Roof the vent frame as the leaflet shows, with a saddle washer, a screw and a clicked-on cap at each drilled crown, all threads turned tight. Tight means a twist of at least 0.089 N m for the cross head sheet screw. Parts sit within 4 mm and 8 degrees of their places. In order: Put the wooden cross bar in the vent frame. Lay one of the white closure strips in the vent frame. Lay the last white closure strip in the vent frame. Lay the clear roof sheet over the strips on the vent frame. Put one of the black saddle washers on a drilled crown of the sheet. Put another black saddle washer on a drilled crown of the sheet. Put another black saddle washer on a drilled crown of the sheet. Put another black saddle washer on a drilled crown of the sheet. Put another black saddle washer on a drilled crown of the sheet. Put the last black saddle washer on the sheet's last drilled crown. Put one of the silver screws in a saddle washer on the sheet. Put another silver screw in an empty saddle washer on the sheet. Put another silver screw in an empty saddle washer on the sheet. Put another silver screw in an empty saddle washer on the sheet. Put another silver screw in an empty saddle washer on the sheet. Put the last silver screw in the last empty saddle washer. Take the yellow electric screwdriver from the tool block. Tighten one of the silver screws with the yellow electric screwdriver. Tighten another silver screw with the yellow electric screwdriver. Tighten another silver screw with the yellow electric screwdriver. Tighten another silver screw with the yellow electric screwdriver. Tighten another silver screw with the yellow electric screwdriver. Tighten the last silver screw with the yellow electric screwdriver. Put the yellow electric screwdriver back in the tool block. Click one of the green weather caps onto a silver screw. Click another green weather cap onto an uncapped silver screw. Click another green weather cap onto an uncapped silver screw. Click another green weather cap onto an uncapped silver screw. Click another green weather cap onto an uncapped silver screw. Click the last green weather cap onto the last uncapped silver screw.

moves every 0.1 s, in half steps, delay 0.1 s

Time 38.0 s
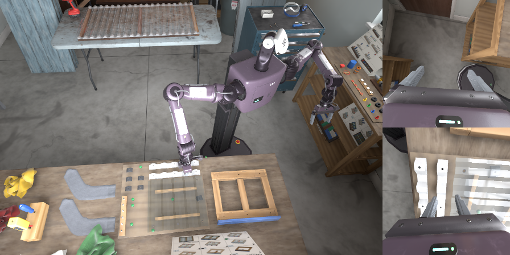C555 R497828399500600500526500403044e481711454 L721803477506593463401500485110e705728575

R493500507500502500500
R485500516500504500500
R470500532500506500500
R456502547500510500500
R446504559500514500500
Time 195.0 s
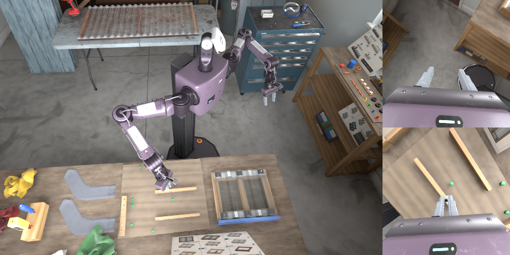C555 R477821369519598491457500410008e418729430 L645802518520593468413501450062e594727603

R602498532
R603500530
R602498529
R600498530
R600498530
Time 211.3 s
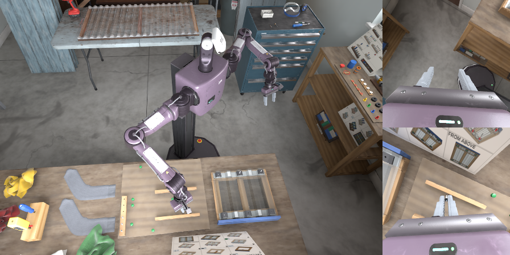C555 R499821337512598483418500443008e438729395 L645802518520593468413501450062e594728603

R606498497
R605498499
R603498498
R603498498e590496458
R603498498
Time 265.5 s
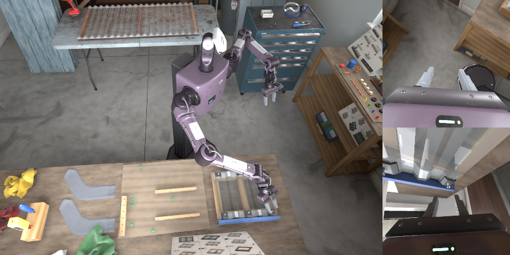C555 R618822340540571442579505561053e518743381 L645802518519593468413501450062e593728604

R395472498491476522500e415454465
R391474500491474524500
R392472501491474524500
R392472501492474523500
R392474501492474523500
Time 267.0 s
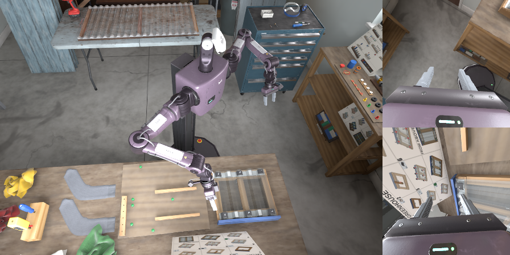C555 R534800340531581450503552585070e443729391 L645802518520593468413501450062e594728603

R397470500492476523500e436526569
R402472499492478520500
R412476500494480519500
R434484501495484514500
R459490500496490510500
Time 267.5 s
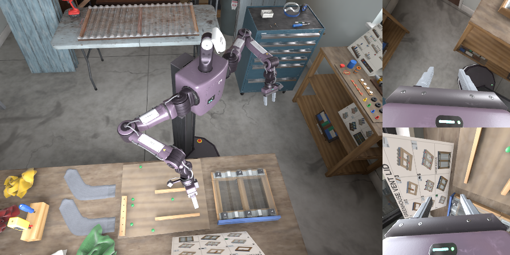C555 R507792340526582449473556578070e425735412 L645802518520593468413501450062e594728603

R482494499
hold
hold
hold
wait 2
R500500503
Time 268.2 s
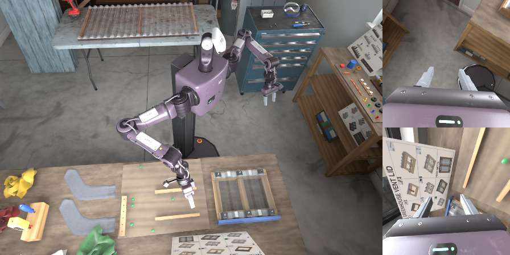C555 R505792339525583449471556577070e425735413 L645802518520593468413501450062e594728603

R500500503
hold
hold
B498498500
B494494500
B487487500
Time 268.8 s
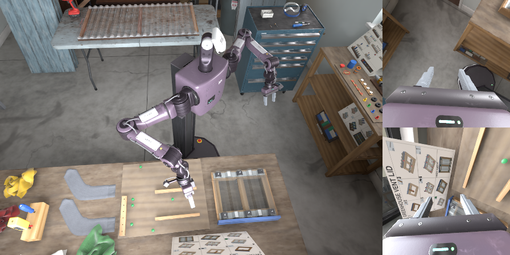C555 R505792339524583449471556577070e424735413 L645802518520593468413501450062e594728603

B480479500
B473472500
B467467501
R494500500 B462462501
B459459501
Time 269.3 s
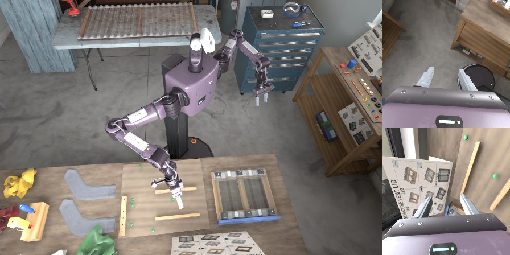C555 R488792338525583449471556577070e407736412 L627802517520593468413501450062e576728602

B456456500
B454453500
B452452501
B452452501
B454453500
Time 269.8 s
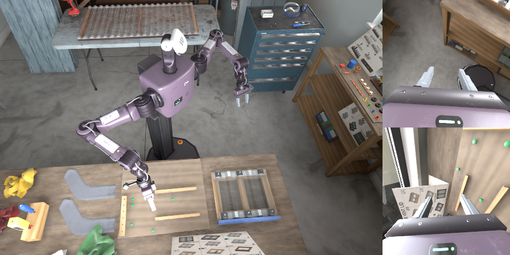C555 R450792335525583449470556577070e365735408 L589802514520593468414501450062e534728599

B457456500
B459459501
B463463501
B469469500
B475474500
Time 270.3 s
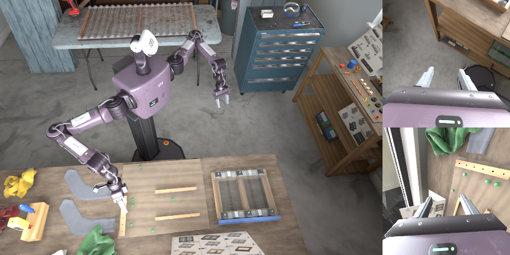C555 R418792332525583449470556577070e335735405 L556802511520593469414501449062e504728596

B481480500
B487487500
B494495500
hold
hold
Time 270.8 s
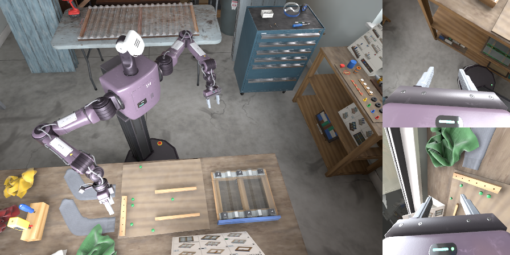C555 R407792331525583449471556577070e327735404 L546801510520593468414502450062e495728595

hold
hold
hold
hold
hold
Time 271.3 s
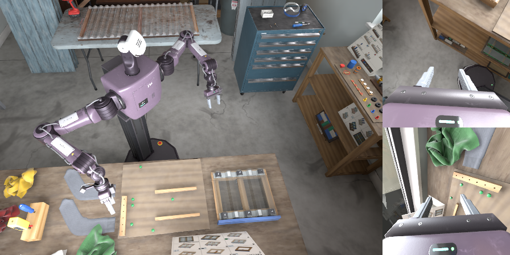C555 R408792331525583449470556577070e327735405 L546802511520593468414501450062e495728595

hold
R489498500503508494500
R476498499504518487500
R466498496504526484500
R460498496506528481500
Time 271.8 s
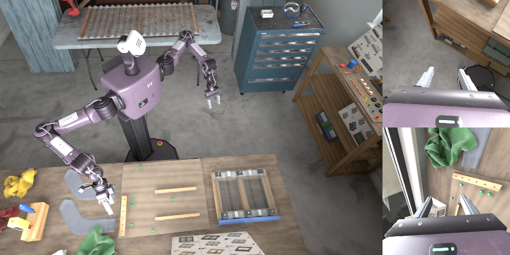C555 R405792331525582449481556581070e325736409 L546802510520593468414501450062e495728595

R459498494508530480500
R462498494506530481500e487518532
R462498494506530481500e493522529
R460498496508532480500
R459498494506532479500
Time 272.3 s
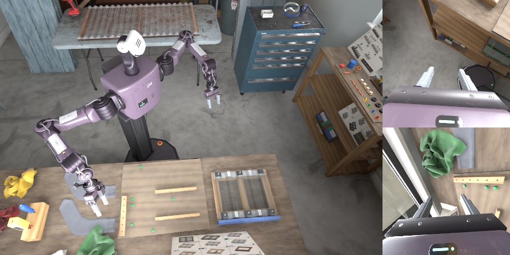C555 R395791329525581447511552585070e323740415 L546802511520593468414501450062e495728595

R459496494505530480500
R459498497506530481500
R460498496506530481500
R460498493506530481500e498520523
R459498494508530480500
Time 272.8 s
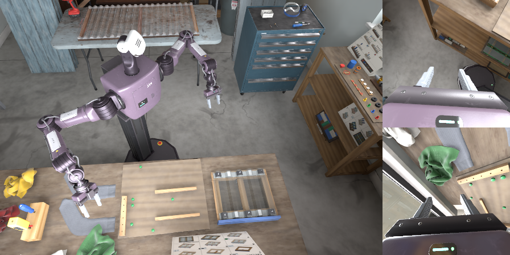C555 R383791327524580445548540578070e321744424 L546802511520593468414501450062e495728595

R460498496508532480500
R460496496505532480500
R459496494505530480500
R460498496506530481500e501516514
R460500496508530480500e502516513
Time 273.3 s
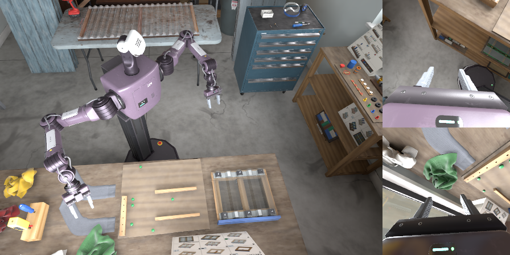C555 R373791326523579443573525564070e321746429 L546802511520593468414501450062e495728595

R459498494508530480500e502514513
R457498496506530481500e502510510
R459498497506532481500e502510510
R460498496506532481500e502510507
R460498496506530481500e503510506
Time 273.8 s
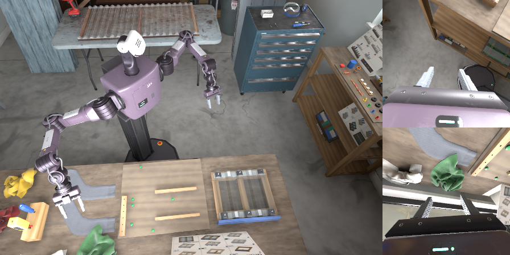C555 R361791324521578442593503538070e321751432 L546802510520593468414501450062e495728595

R459498494508530480500
R459498494506530479500
R460500496505530480500
R460498496506530481500
R460496496506530481500
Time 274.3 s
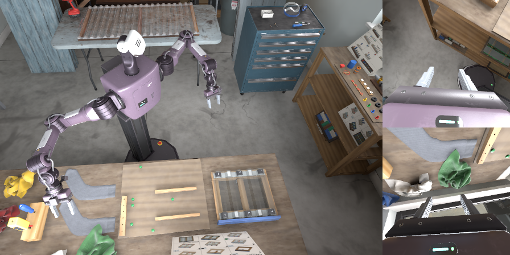C555 R351791322519578441598485512070e322752433 L546802510520593468414501450062e495728595

R460498496506532481500
R459500497508532480500e494486503
R460498499508530480500
R460496499506530481500
R460498499506530481500
